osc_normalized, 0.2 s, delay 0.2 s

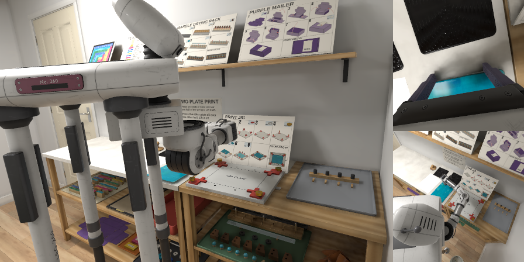R 259 650 818, 17 21 -96, 77 -64 0, 110. Base. Camera 238 -739 1326, 5 97 -23, 99 -7 -7

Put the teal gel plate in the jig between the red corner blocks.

[-0.095, -0.104, 0.002, 0.001, 0.001, 0.029, -1.00, 0.000, 0.000, 0.000]
